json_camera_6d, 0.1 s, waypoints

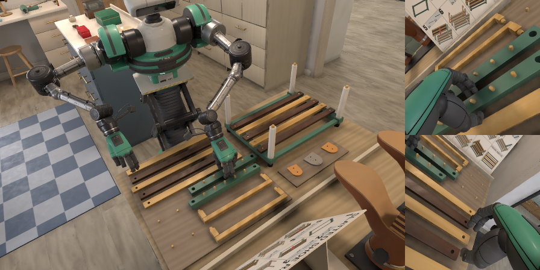R -269 109 1039, 13 75 65, 53 50 -68, 41, tips 15 19 124, 24 75 126, 6 74 125, -10 40 66, -22 39 60. L 82 141 1067, 11 76 64, -51 -51 69, 34, tips 15 -22 124, 23 -72 125, 6 -71 125, -10 -40 66, -22 -39 60. Base. Camera 839, -11 -76 -65
{"right": {"position": [-0.269, 0.109, 1.039], "rotation": [0.840, -0.430, 0.331, 0.528, 0.503, -0.684], "gripper": 0.041, "thumb": [0.015, 0.019, 0.124], "index": [0.024, 0.075, 0.126], "middle": [0.006, 0.074, 0.125], "ring": [-0.010, 0.040, 0.066], "little": [-0.022, 0.039, 0.060]}, "left": {"position": [0.082, 0.141, 1.067], "rotation": [-0.851, 0.406, -0.333, -0.513, -0.506, 0.694], "gripper": 0.034, "thumb": [0.015, -0.022, 0.124], "index": [0.023, -0.072, 0.125], "middle": [0.006, -0.071, 0.125], "ring": [-0.010, -0.040, 0.066], "little": [-0.022, -0.039, 0.060]}, "base": [0.000, 0.000, 0.000]}

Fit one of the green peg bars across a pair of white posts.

{"right": {"position": [-0.269, 0.109, 1.038], "rotation": [0.845, -0.422, 0.328, 0.521, 0.509, -0.685], "gripper": 0.040, "thumb": [0.015, 0.019, 0.124], "index": [0.024, 0.076, 0.126], "middle": [0.006, 0.075, 0.125], "ring": [-0.010, 0.040, 0.066], "little": [-0.022, 0.040, 0.058]}, "left": {"position": [0.083, 0.142, 1.070], "rotation": [-0.853, 0.409, -0.325, -0.509, -0.510, 0.693], "gripper": 0.034, "thumb": [0.015, -0.022, 0.124], "index": [0.023, -0.071, 0.125], "middle": [0.006, -0.070, 0.125], "ring": [-0.010, -0.040, 0.066], "little": [-0.021, -0.039, 0.059]}, "base": [0.000, -0.001, 0.000]}
